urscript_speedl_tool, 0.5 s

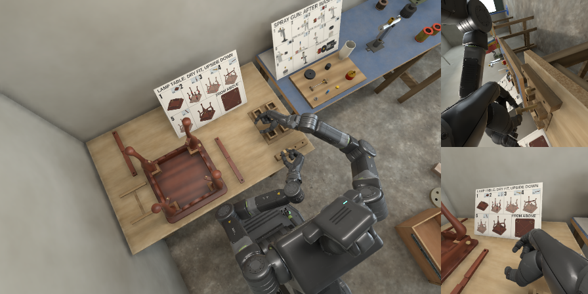R 183 1048 444, -65 71 -26, -47 -11 88, 20, tips 15 22 124, 15 71 125, 6 43 74, -10 40 66, -21 39 60. L 305 1078 327, -45 41 79, -87 0 -49, 4, tips 15 -33 124, 17 -59 125, 6 -44 66, -10 -41 58, -21 -40 53. Base. Camera 1181, 0 95 31, 100 0 0

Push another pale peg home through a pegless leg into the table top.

speedl(in_tool([0.000, 0.000, 0.000, 0.00, 0.00, 0.00]), a=5) # right
rq_move(201) # right
set_thumb([0.000, 0.000, 0.000]) # right
set_index([0.000, 0.000, 0.000]) # right
set_middle([0.000, 0.000, 0.000]) # right
set_ring([0.000, 0.000, 0.000]) # right
set_little([0.000, 0.000, 0.000]) # right
speedl(in_tool([-0.022, 0.020, -0.002, 0.03, 0.00, -0.01]), a=5) # left
rq_move(255) # left
set_thumb([0.002, -0.001, 0.001]) # left
set_index([0.000, 0.000, 0.000]) # left
set_middle([0.000, -0.002, -0.004]) # left
set_ring([-0.002, -0.002, -0.001]) # left
set_little([0.000, -0.001, -0.002]) # left
set_base([0.000, 0.000, 0.000])
